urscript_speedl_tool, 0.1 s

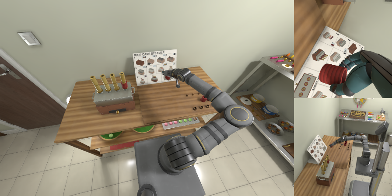R 170 498 632, 28 64 71, -93 -2 38, 37, tips 13 14 104, 20 63 106, 5 63 105. Base. Camera 711, 0 79 62, 100 0 0

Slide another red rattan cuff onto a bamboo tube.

speedl(in_tool([-0.052, 0.189, -0.118, -0.28, -0.01, -0.26]), a=5)
rq_move(185)
set_thumb([0.000, 0.000, 0.000])
set_index([0.000, 0.000, 0.000])
set_middle([0.000, 0.000, 0.000])
set_base([0.000, 0.000, 0.00])
